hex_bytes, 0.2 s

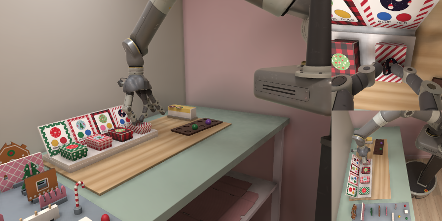R -128 279 1036, -4 100 -5, 65 6 76, 14, tips 0 -20 175, 30 124 158, 0 17 178, -30 120 161. Base. Camera 371, -1 24 97, 100 5 0

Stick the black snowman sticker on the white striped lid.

7FA7797EB81D7FF800E5B8008008008008008008008008008007FC810800800800
